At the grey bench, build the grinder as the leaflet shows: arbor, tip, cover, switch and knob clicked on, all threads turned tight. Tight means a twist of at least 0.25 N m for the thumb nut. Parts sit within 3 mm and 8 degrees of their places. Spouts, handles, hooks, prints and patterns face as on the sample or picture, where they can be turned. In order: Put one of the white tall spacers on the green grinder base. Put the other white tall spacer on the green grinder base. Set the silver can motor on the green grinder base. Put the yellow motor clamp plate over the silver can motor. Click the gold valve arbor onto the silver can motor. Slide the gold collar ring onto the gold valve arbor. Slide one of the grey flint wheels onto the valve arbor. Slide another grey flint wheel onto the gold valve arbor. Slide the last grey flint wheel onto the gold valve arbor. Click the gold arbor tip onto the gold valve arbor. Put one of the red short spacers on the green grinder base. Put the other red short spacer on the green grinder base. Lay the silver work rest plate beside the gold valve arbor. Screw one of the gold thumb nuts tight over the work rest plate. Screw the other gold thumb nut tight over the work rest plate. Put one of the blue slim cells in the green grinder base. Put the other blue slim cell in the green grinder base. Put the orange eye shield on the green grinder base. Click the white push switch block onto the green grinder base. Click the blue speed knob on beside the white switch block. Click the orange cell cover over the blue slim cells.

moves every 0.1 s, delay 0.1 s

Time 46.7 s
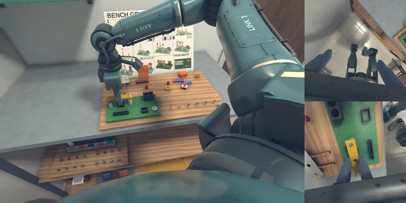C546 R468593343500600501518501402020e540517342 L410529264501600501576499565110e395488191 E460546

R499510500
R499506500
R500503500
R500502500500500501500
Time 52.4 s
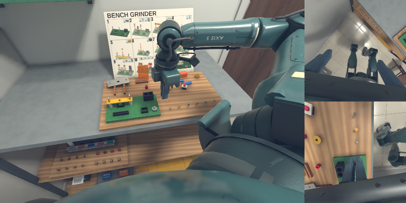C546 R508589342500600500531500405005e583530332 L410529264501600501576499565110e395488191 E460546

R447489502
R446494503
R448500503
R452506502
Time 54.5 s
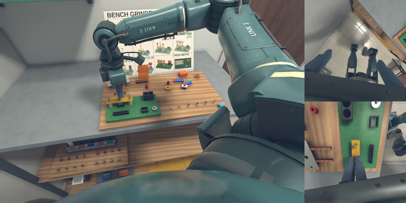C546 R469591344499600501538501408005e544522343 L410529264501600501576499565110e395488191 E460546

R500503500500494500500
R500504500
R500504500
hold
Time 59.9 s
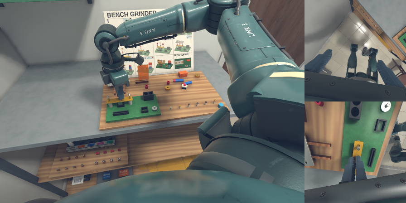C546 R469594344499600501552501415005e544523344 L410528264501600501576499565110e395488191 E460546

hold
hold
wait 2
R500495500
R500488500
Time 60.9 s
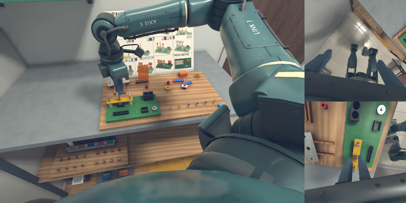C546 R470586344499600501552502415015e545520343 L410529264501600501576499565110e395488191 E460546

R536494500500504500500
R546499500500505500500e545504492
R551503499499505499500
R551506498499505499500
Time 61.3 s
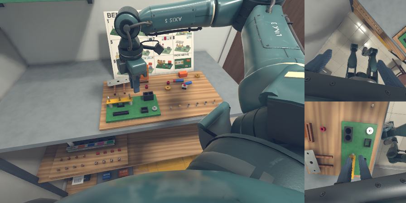C546 R487584344499600501547502412018e560521341 L410529264501600501576499565110e395488191 E460546

R551509499500506500500
R551510499500506500500
R550513499500505499500
R549516499500505499500
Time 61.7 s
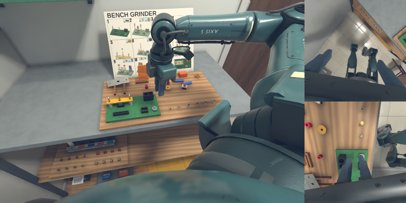C546 R509588343499600501539501408018e582529333 L410529264501600501576499565110e395488191 E460546

R545521499500505499500
R539525499500505499500
R526524500500504499500
R513519500500503500500
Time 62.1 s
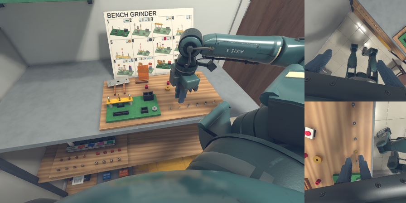C546 R528597343500600501532501405018e598540320 L410529264501600501576499565110e395488191 E460546

R504512500
R501507500
hold
hold
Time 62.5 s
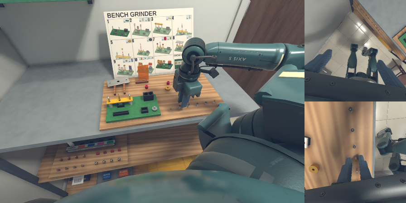C546 R530602343500600501531501405018e601542317 L410529264501600501576499565110e395488191 E460546

hold
R500504500
R499508500
R500507500
R500504500
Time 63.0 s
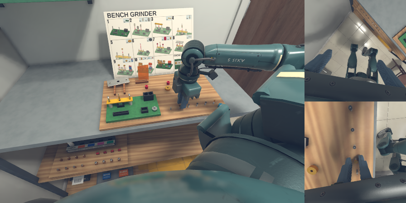C546 R530604343500600501531501405018e600542317 L410529264501600501576499565110e395488191 E460546

hold
hold
R500500500499500500489
hold
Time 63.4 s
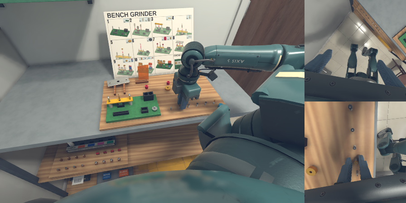C546 R530605343500600501531501405018e600542317 L410529264501600501576499565110e395488191 E460546

hold
hold
hold
hold
R500494500
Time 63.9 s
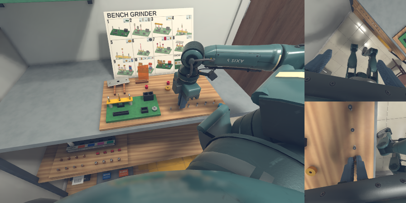C546 R530605343500600500531500405008e600542317 L410529264501600501576499565110e395488191 E460546

R499487500
R495481500
R489478500
R475476500
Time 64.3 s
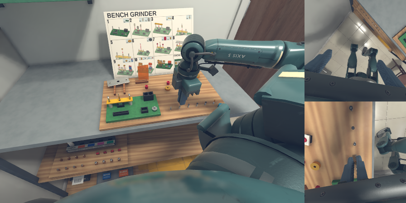C546 R528598343500600500530500405008e600542318 L410529264501600501576499565110e395488191 E460546

R462475501
R455479501e460472532
R452483500
R450486501501500500500
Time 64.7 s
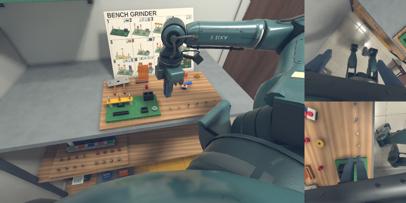C546 R511588343500600500531500405008e588533329 L410529264501600500576499565110e395488191 E460546

R449490500
R449493500
R449494501
R450497501
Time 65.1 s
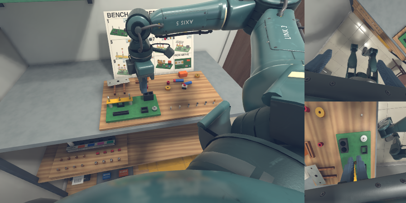C546 R489584343501600501531501405008e566523339 L410529264501600500576499565110e395488191 E460546

R452501500e452490507
R464505500
R478507501
R490507501
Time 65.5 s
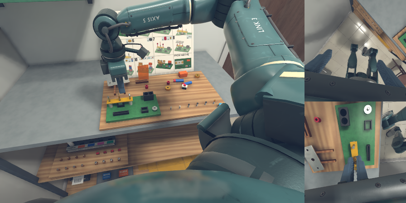C546 R471585343500600501531501405008e547519342 L410529264501600501576499565110e395488191 E460546

R497504501
R500503500
R501502500
R500502500
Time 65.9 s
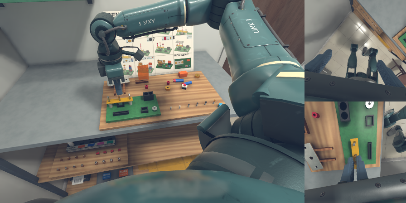C546 R469587343500600501531501405008e544519343 L410529264501600501576499565110e395488191 E460546

R500501500
hold
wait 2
R500500500500495500500
R500500501500492500500
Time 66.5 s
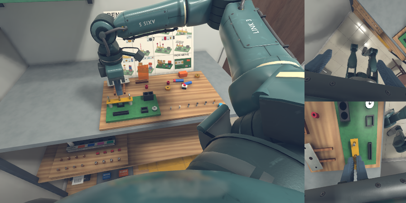C546 R469587343500600501531501405008e544520343 L410529264501600501576499565110e395488191 E460546

R501500501500494500500
hold
R500500499
hold
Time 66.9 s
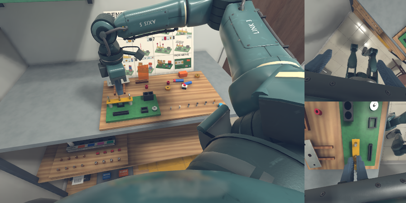C546 R470587344500600501538501408008e544520343 L410529264501600501576499565110e395488191 E460546

hold
hold
R499501500
R499503500
R500504500
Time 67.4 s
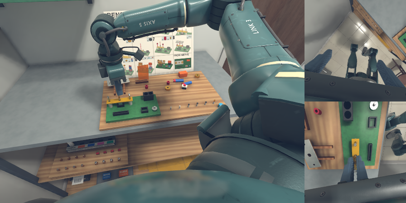C546 R469587344500600501538501408008e544520343 L410529264501600501576499565110e395488191 E460546

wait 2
R500500500
R500498500
hold
R500498500
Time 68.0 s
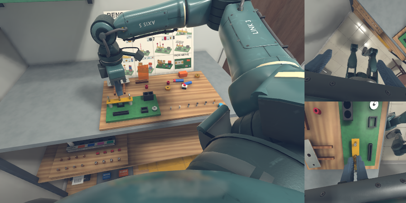C546 R469587343500600501538501408008e544520343 L410529264501600500576499565110e395488191 E460546

hold
hold
R500500500500506500500
R501500500500511500500
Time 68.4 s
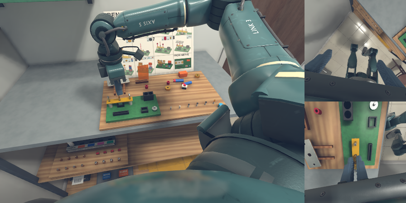C546 R469587343500600501538501408008e544520343 L410529264501600501576499565110e395488191 E460546

R501500500500508500500
hold
hold
R500503500500498500500
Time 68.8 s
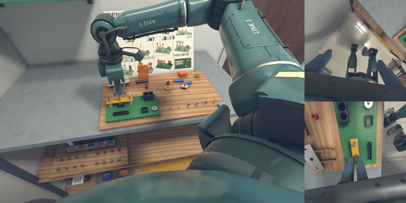C546 R469587344500600501528501404008e544520343 L410529264501600501576499565110e395488191 E460546

R500505500500497500500
R500504500
hold
hold
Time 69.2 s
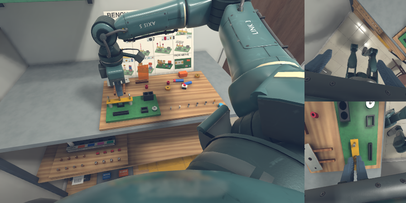C546 R469588344500600501531501405008e544521343 L410529264501600500576499565110e395488191 E460546

R500503500
R500507500
R500508500
R500507500
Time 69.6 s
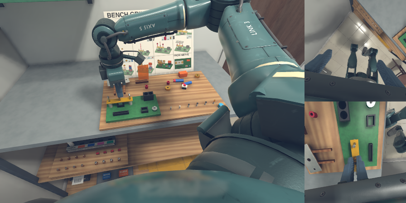C546 R469590344500600501531501405008e544521343 L410529264501600501576499565110e395488191 E460546

R500505500
R500503499500500500510
hold
R500501500
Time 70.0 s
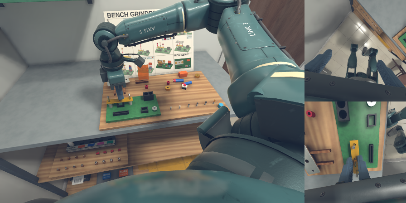C546 R469592343500600501531501405018e543522343 L410529264501600501576499565110e395488191 E460546

hold
hold
hold
R500495500
R500490500
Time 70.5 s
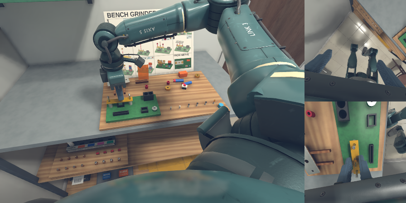C546 R469592343500600501531501405018e543522343 L410529264501600501576499565110e395488191 E460546

R500485500e502491498
R502482500e503489497
R510484500
R521489501
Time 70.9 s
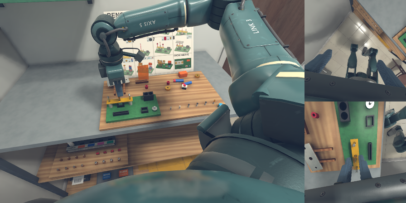C546 R470586343500600501531501405018e544519343 L410529264501600501576499565110e395488191 E460546

R534494501
R545498501
R549501501
R550503500
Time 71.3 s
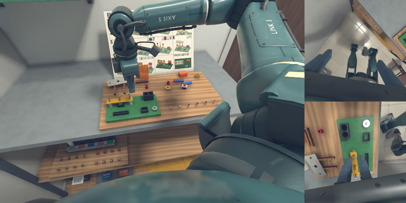C546 R483583344500600501531501405018e559520341 L410529264501600501576499565110e395488191 E460546

R550505500
R550507501
R549508501
R549510501
